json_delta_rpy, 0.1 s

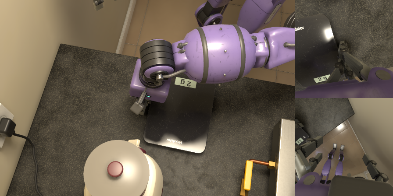R 562 -45 203, 0 0 -100, 0 -100 0, 128. L 591 238 28, 8 -8 -99, 70 -71 12, 0. Camera 780 558 934, -20 -33 -92, -84 54 -1

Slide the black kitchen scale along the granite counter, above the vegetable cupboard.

{"right": {"position": {"x": 0.0, "y": -0.1, "z": 0.0}}, "left": {"position": {"x": 1.4, "y": -5.7, "z": 17.1}, "grip": 0.31}}
